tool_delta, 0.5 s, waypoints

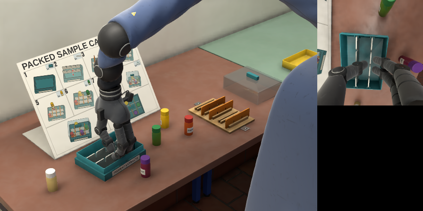R -140 871 1255, 1 100 0, 75 0 -66, 11, tips 0 -17 176, 15 16 178, -15 16 178. Camera 916, -1 50 87, 100 2 0

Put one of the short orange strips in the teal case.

R529511459500500500532t500484500i500516500m500516500
